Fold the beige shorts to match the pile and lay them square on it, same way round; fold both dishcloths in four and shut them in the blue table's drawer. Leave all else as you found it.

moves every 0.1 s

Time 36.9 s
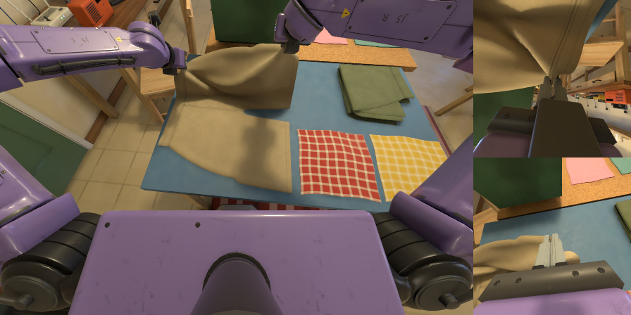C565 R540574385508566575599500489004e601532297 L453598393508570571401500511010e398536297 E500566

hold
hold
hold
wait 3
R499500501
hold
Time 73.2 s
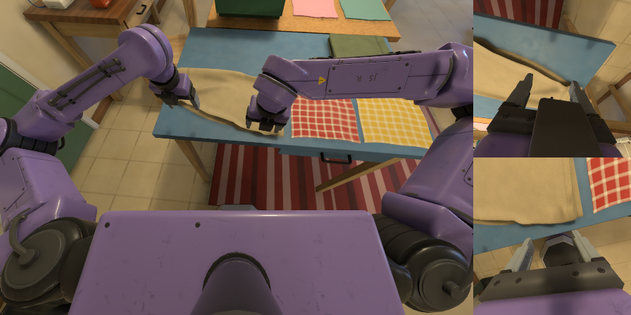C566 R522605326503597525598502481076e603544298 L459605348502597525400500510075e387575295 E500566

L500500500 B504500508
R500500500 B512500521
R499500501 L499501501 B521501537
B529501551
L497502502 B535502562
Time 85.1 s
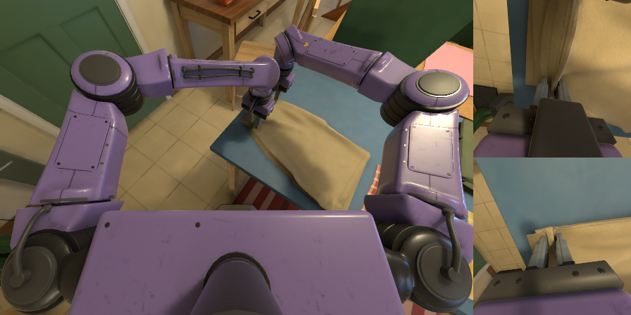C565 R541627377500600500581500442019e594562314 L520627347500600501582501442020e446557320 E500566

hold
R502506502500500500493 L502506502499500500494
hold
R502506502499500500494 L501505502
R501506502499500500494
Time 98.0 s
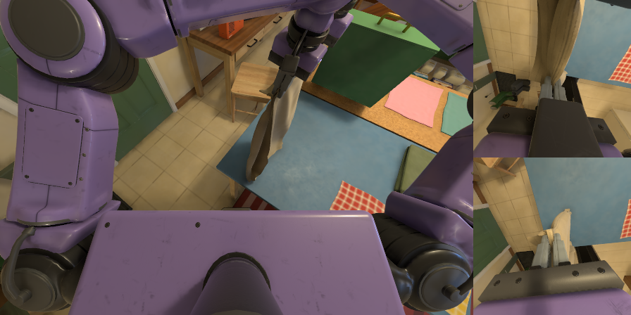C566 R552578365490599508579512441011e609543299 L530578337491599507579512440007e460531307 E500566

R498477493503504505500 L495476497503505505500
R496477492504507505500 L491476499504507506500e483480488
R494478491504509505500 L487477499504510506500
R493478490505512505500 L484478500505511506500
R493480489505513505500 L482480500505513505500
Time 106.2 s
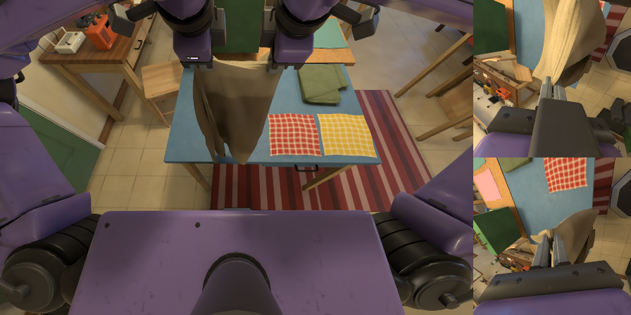C566 R521561335499588547498547412011e596529291 L484560335499588547498547412007e401537299 E500566

R479498496 B476502456
B482502467
L501500503 B489502482
R509503506 B496501491
R505502505 L505501504 B501501495
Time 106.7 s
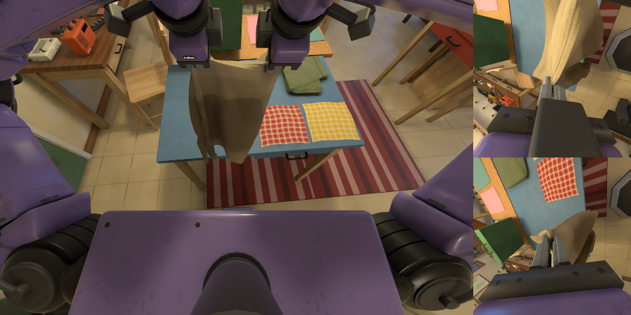C566 R521560335500588547499547412011e599528289 L484560335500588547499547412007e404538300 E500566

B502501489
L493499499500500499500 B503501480
R498499497 B504501472
B505501465
L506500501 B506501457
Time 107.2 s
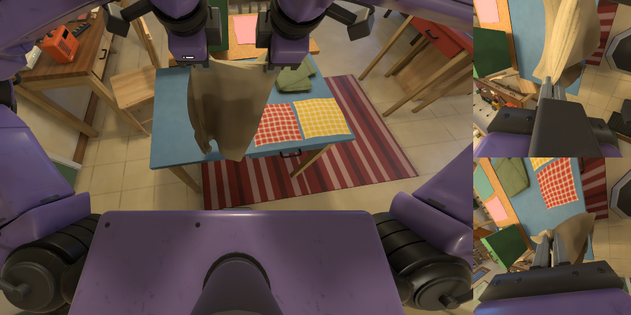C566 R521560335500588547499547412011e600528291 L485560335500588547499547412007e405538298 E500566

L504500501 B507501450
R500499500 B508501444
B509501438
B509501432
B510501426
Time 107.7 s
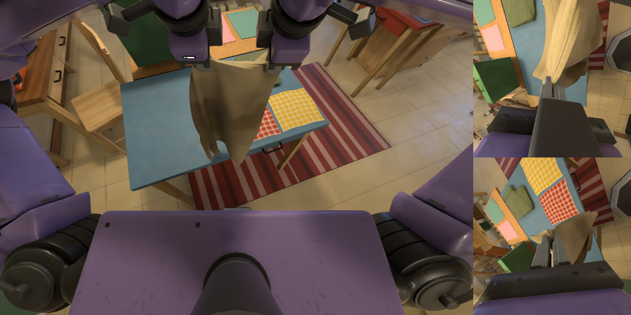C566 R521560335500588547499547412011e600528291 L485560335500588547499547412007e404538297 E500566

B511500421
R502500500 L502499500 B512500417
B512500412
B513500410
B513500407
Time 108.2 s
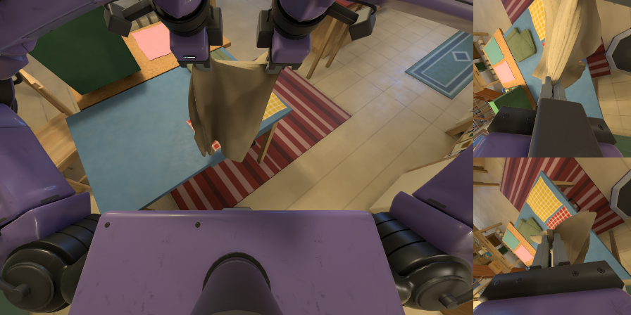C566 R521560335500588547499547412010e599528291 L485560335500588547499547412007e404538296 E500566

B513500405
R501500499 B513500404
B514500404
B514500404
B514500404
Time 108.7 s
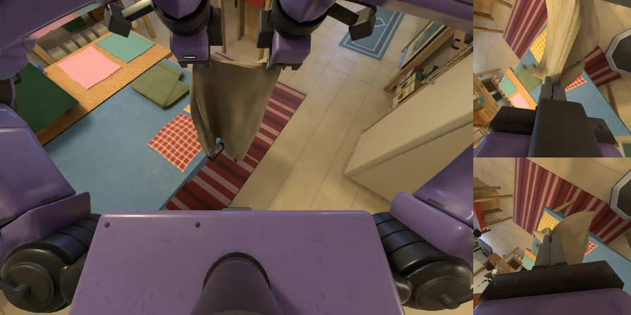C566 R521560334500588547499547412005e599529291 L485560335500588547499547412007e404538296 E500566

B513500406
B514500407
L499499498 B514500407
B514500411
B512500417
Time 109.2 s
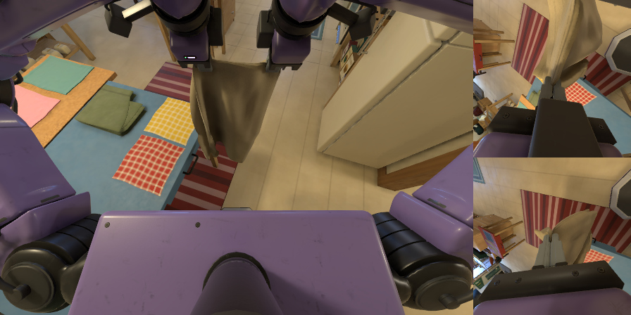C566 R521560334500588547499547412004e601529289 L485560335500588547499547412007e406538300 E500566

B510500424
B509500431
B508500439
R499499498 B508500446
B507500453
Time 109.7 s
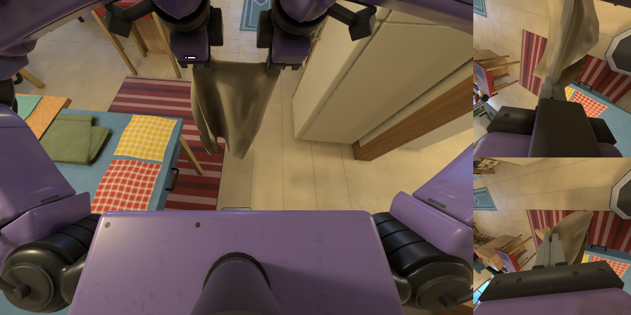C566 R521560335500588547499547412004e600529290 L485560335500588547499547412007e405538298 E500566

L498499500 B506501461
R499500500 B504501469
R499499499 B504501477
L498499498 B503501486
hold
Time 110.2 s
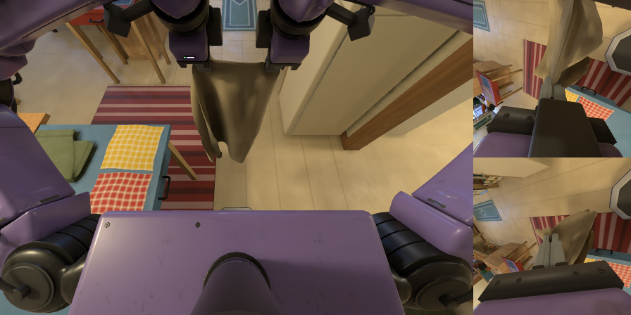C566 R521560335500588547499547412004e600528290 L485560335500588547499547412007e405538300 E500566

B506501499
B516501501
R499500501 B528501498
B540500492
B550499489
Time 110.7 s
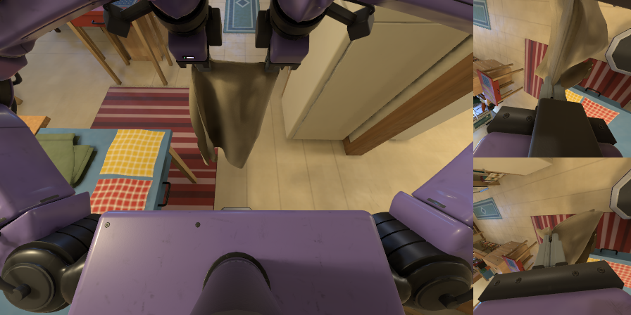C566 R521560335500588547499547412004e601528288 L485559335501588547499547412007e406538298 E500566

B559499489
B565499490
B569498491
B570498491
B569498493
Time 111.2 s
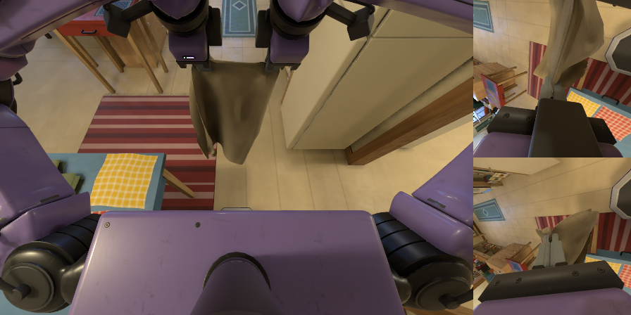C566 R521560335500588547499547412004e601528286 L485560335500588547499547412007e406538296 E500566

B566498496
B560498496
B552498498
B542498500
B531498501
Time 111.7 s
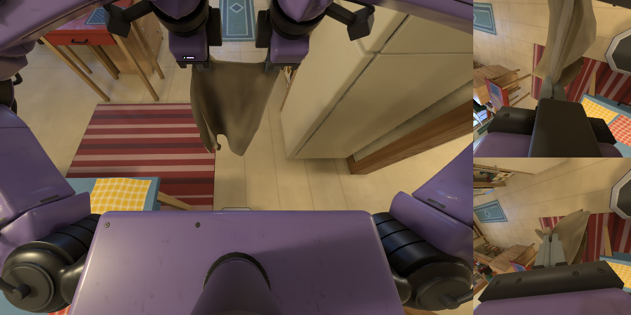C566 R521560334500588547499547412004e601528287 L485560335500589546499546411007e405538297 E500566

B518498502
hold
hold
hold
hold
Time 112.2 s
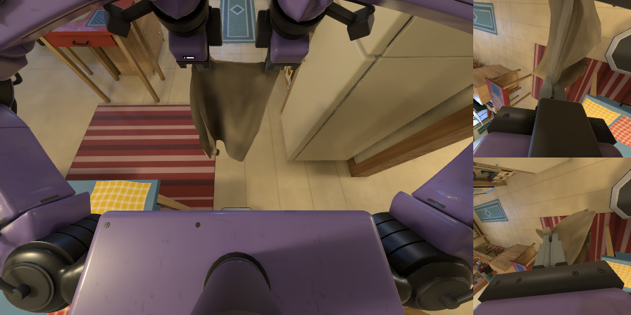C566 R521560335500588547499547412004e601528290 L485559335500588547499547412007e406538301 E500566

hold
hold
hold
hold
hold
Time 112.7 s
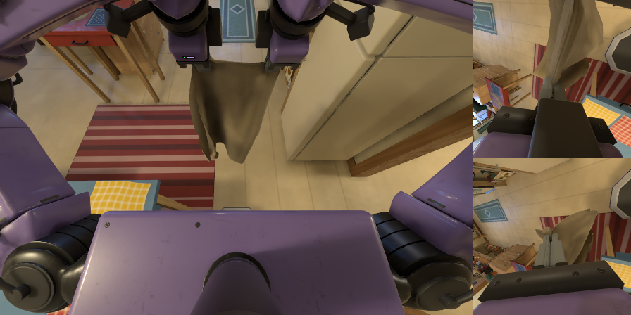C566 R521560335500588547499547412004e601528289 L485560335500588547499547412007e406538300 E500566

hold
hold
B500500500
hold
hold
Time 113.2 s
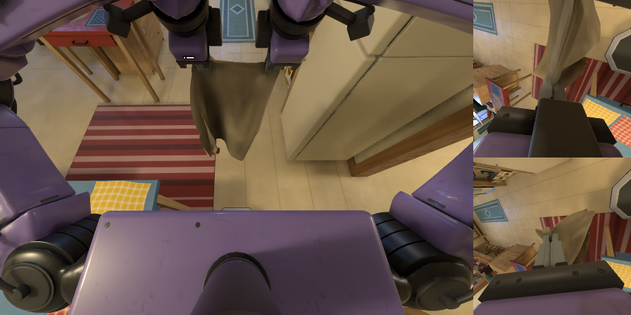C566 R521560335500588547499547412004e601528289 L485560335500588547499547412007e405538300 E500566

hold
hold
R500500500
hold
hold
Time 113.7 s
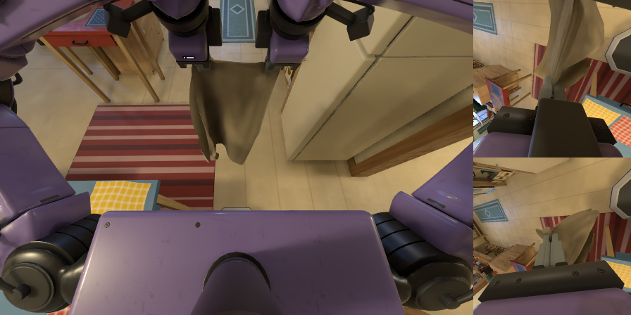C566 R521560335500588547499547412004e601528289 L485560335500588547499547412007e406538300 E500566

hold
hold
hold
hold
hold
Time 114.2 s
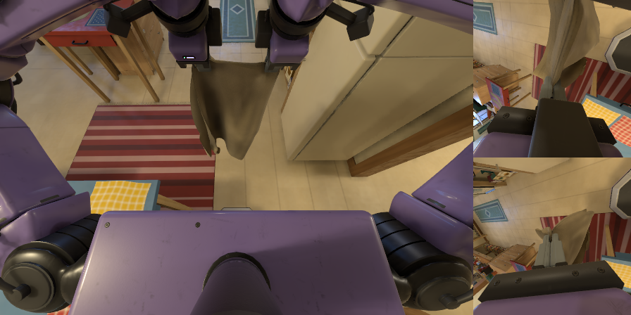C566 R521560335500588547499547412004e601528289 L485560335500588547499547412007e406538300 E500566

hold
hold
hold
hold
hold
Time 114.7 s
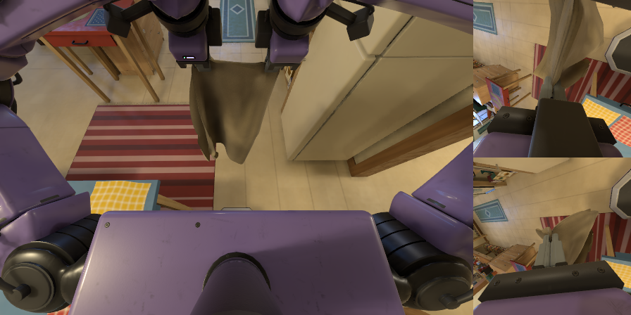C566 R521560335500588547499547412004e601528289 L485560335500588547499547412007e406538300 E500566

hold
hold
hold
hold
hold
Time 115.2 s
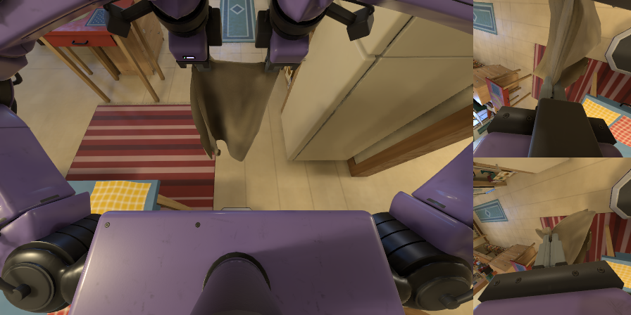C566 R521560335500588547499547412004e601528289 L485560335500588547499547412007e406538300 E500566

hold
hold
hold
hold
hold
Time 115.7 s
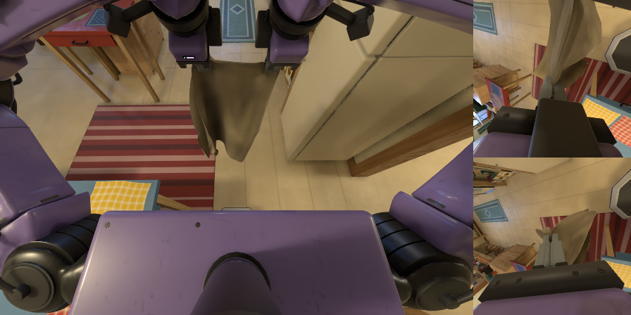C566 R521560335500588547499547412004e601528289 L485560335500588547499547412007e406538300 E500566

hold
hold
hold
hold
hold
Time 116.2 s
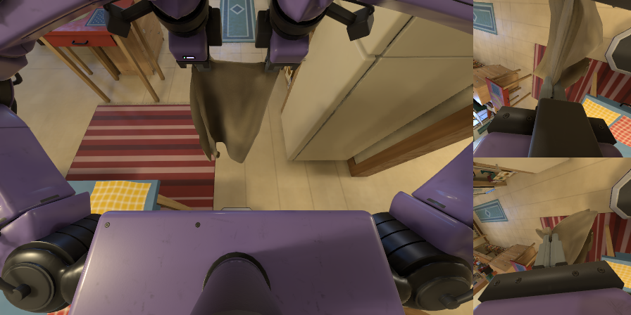C566 R521560335500588547499547412004e601528289 L485560335500588547499547412007e406538300 E500566

hold
hold
hold
hold
hold
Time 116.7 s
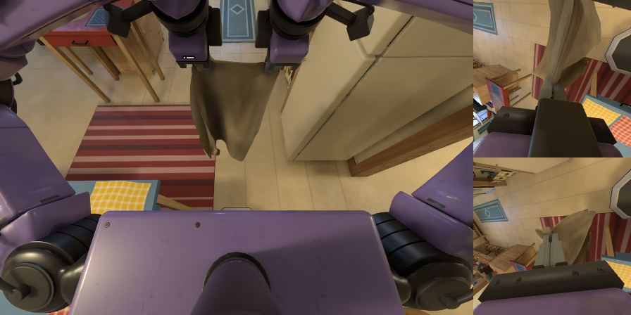C566 R521560335500588547499547412004e601528289 L485560335500588547499547412007e406538300 E500566

hold
hold
hold
hold
hold
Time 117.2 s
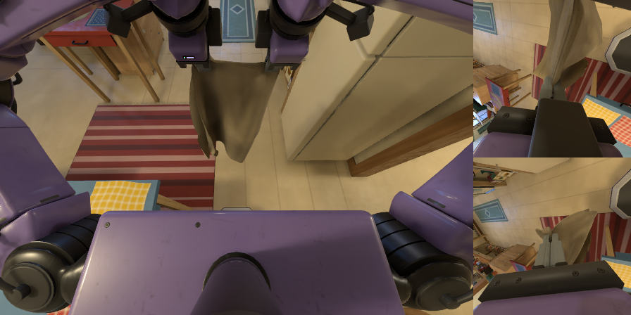C566 R521560335500588547499547412004e601528289 L485560335500588547499547412007e406538300 E500566

hold
hold
hold
hold
hold
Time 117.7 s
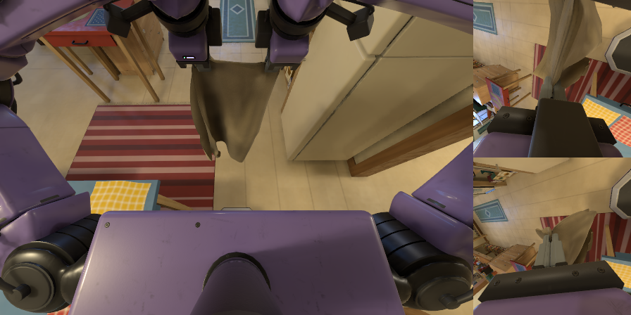C566 R521560335500588547499547412004e601528289 L485560335500588547499547412007e406538300 E500566

hold
hold
hold
hold
hold
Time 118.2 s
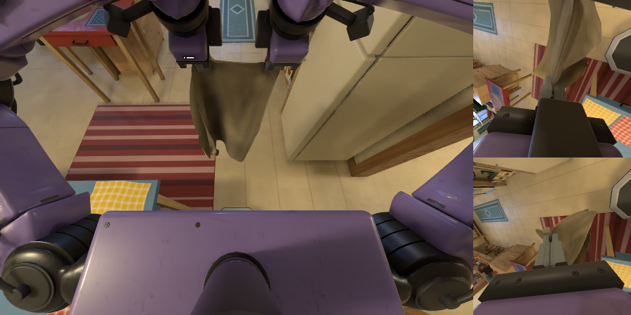C566 R521560335500588547499547412004e601528289 L485560335500588547499547412007e406538300 E500566

hold
hold
hold
hold
hold
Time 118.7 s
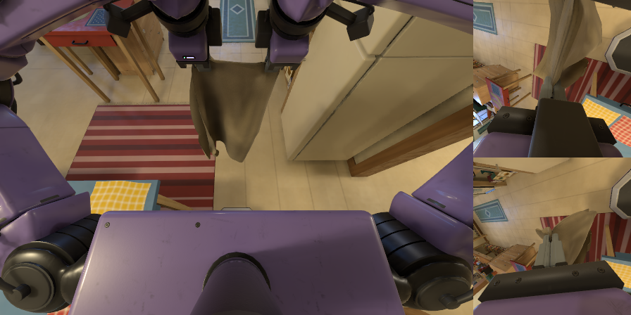C566 R521560335500588547499547412004e601528289 L485560335500588547499547412007e406538300 E500566

B502500500
B508500500
B519500500
B531500501
B542500503
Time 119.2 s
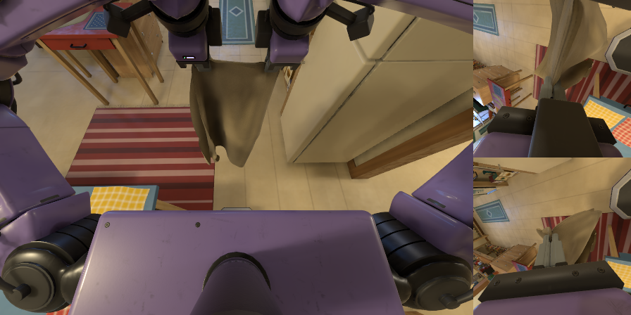C566 R521560335500588548499548412004e601528289 L485559335500588547499547412007e405538299 E500566

B552500503
B560500502
B566500502
B569501502
B571501501
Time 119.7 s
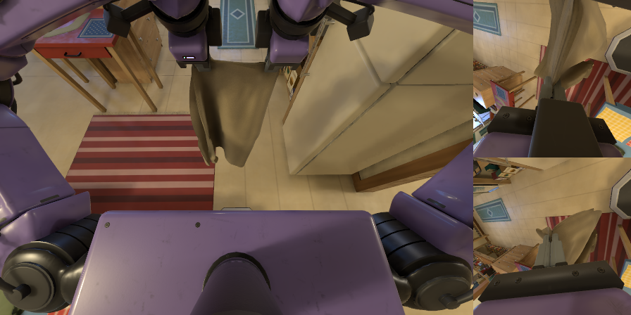C566 R521560335500588547499547412004e601528286 L485560335500588547499547412007e406538297 E500566

B571500499
B569500498
B565500500
B558500501
B550500500
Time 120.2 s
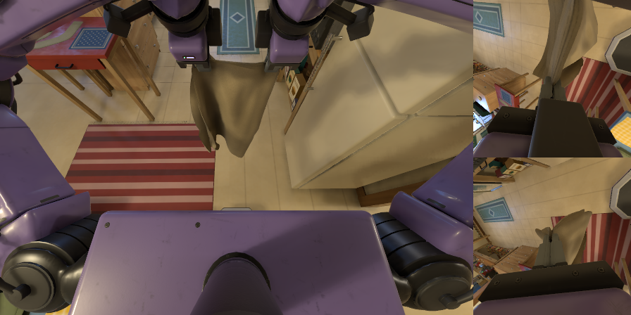C566 R521560334500588547499547412004e601528286 L485560335500589546499546411007e405538296 E500566

B540500500
B529500500
L500498496 B517500500
B507500500
B505500504
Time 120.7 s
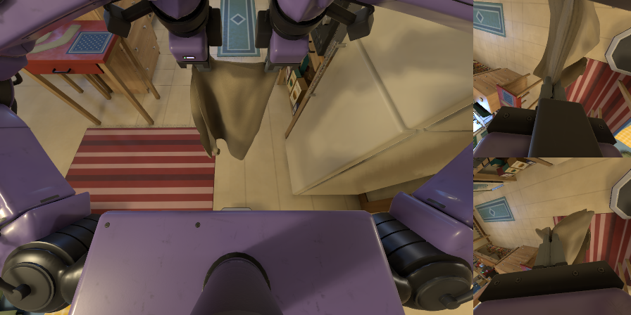C566 R521560334500588547499547412004e601528289 L485560335500589546499546411007e406538299 E500566

B508500510
B514500518
B520501526
B526501534
B532501541
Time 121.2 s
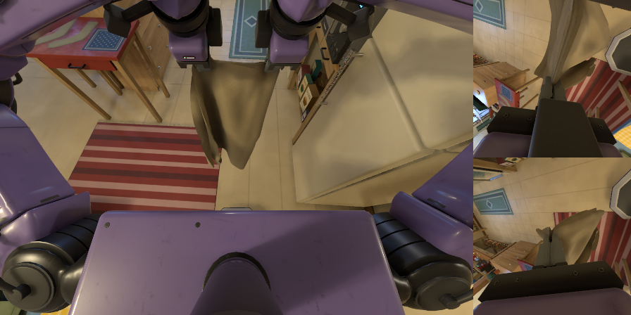C566 R521560335500588547499547412004e601528286 L485560335500588547499547412007e406538299 E500566

R498500500 L498500500 B537502547
L498499499 B541502554
R498500501 B545503559
B550503563
L498500501 B554504569
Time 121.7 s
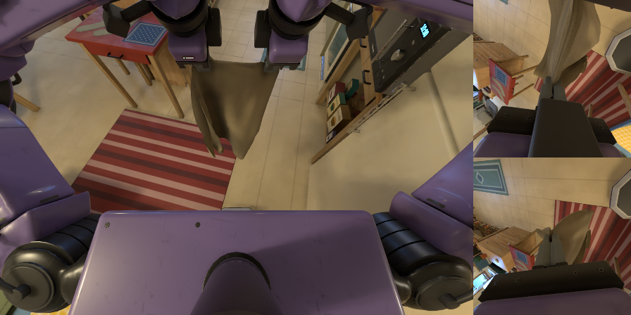C566 R520560335500588547499547412004e600528290 L484560335500588547499547412007e405538300 E500566

B558504572
B561505577
B564505582
B566505584
R477504511499499498500 B568505585
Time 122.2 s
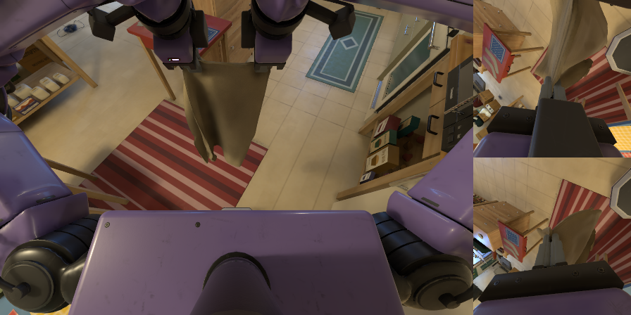C566 R512561335498588547498547412004e583527285 L476560335498588547498547412007e388541297 E500566

B570506588
R480497495 B570506590
B570506589
B569506589
B570506588
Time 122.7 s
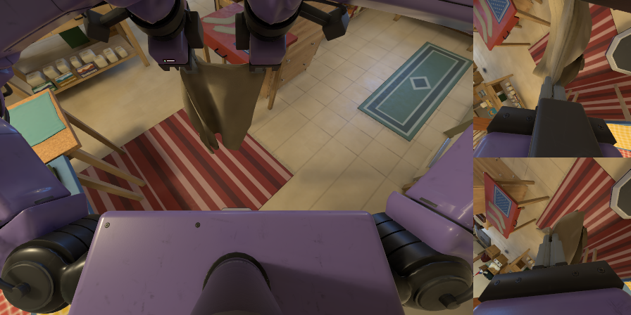C565 R513560336500588548500548412004e591527291 L477560337501588548500548412007e396543302 E500566

B570507591
B569506586
B566506582
B564505579
B561505577
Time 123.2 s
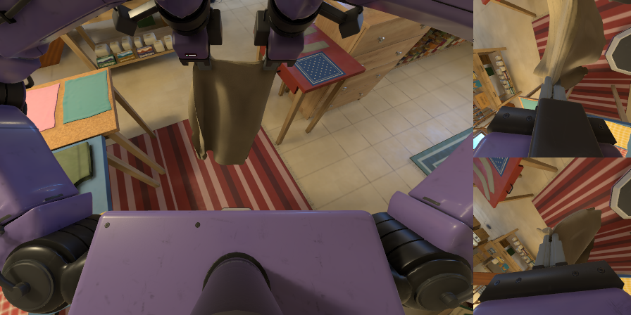C565 R520562340498588547499547412004e598531290 L484561340499589546499546411007e405542305 E500566

B558505574
B555505573
B551504563
B546504556
B544503549
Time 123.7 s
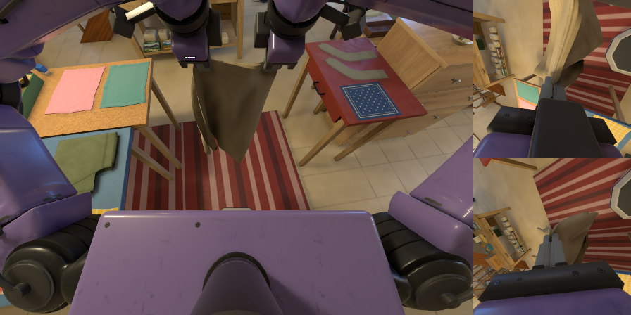C567 R520563336499589546499546411004e601531284 L484562336500589545499545411007e406541298 E500566

R500497486 B538502544
B532502538
B526502533
B521502525
L504503505 B516501516
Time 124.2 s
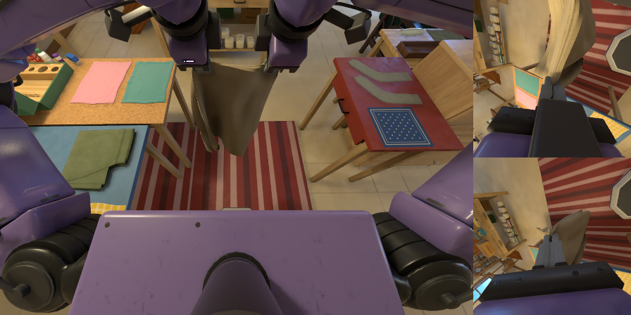C566 R521561334500588547500547412004e602530288 L485561335501588547499547412007e406540300 E500566

R505503504 L505502504 B510501510
L502500499 B505501505
B505501503
B512501502
B523501501
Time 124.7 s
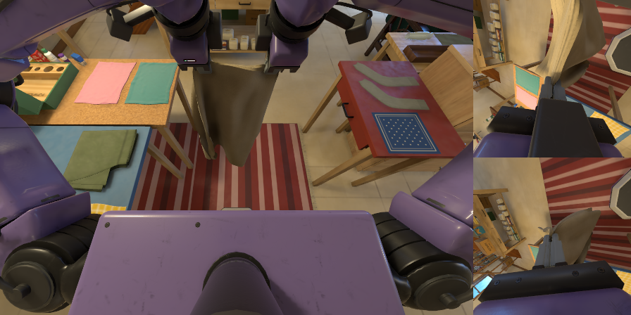C566 R521561335499588548500548412004e601531290 L485560336500588547499547412007e406540302 E500566

B535501497
B545500492
B554500490
B561499490
B566499491
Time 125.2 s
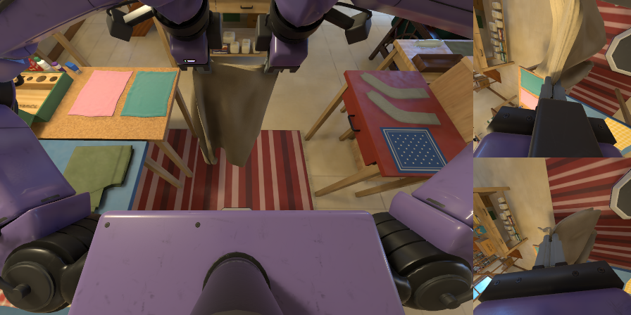C566 R521561335499588547500547412004e601531287 L485561335500588547499547412007e405540297 E500566

B570499492
B572499494
B573498494
B570498495
B566498497
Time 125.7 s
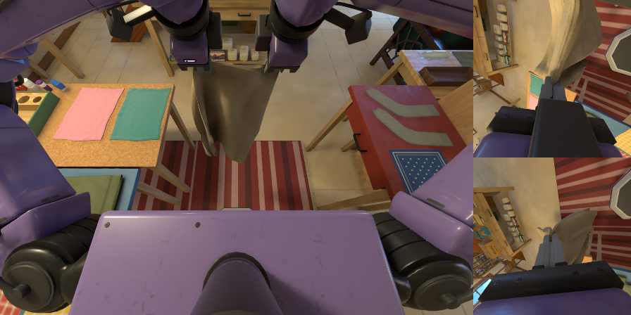C566 R521562334499588547500547412004e601530285 L485561335500589546499546411007e405540296 E500566

B561498499
R500500497 B554498499
B545499501
B535499503
B524499502
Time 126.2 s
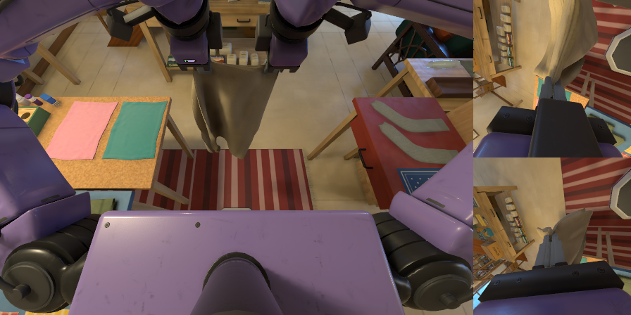C566 R521562334499588547500547412004e601530287 L485561335500589546499546411007e405540297 E500566

B513499501
B504499504
B501499508
B502499515
B504499522
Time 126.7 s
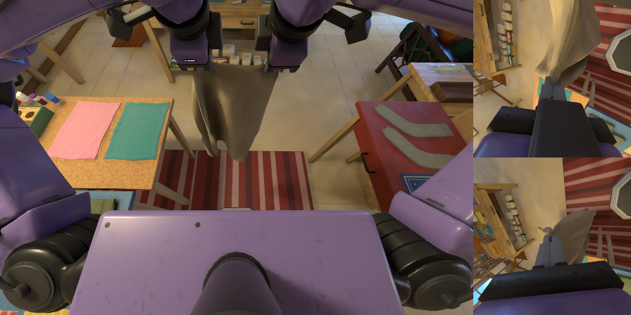C566 R521561335499588547500547412004e601531289 L485561335500588547499547412007e406540301 E500566

B505499530
B506499536
B508499543
R499500498 B509499550
B510499557
